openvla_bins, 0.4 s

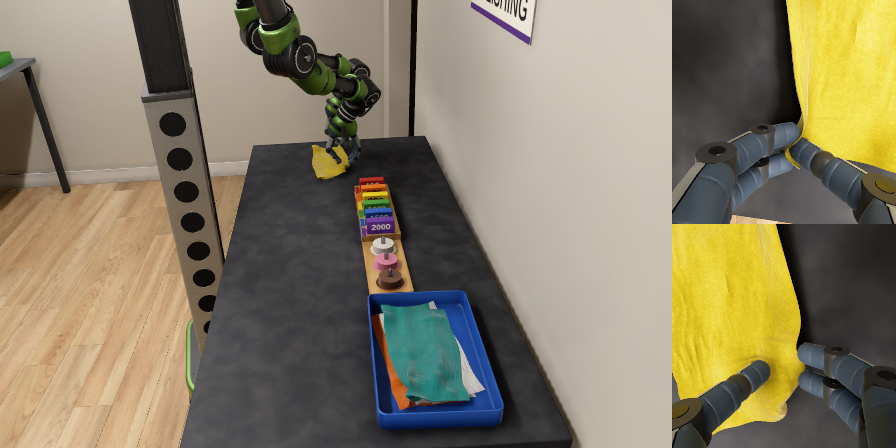R 27 -207 1738, 6 77 63, 99 -10 3, 20, tips 0 -19 145, 12 19 146, -12 18 147. L 21 -283 1877, 11 92 38, -99 12 -2, 0, tips 0 12 142, 12 2 145, -12 1 143. Base. Camera 737, -5 -86 -50

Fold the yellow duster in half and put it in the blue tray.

128 133 125 119 128 128 42 128 128 128 128 128 128 128 128 128 128 128 128 128 128 128 0 128 128 128 128 128 128 128 128 128 128 128 128
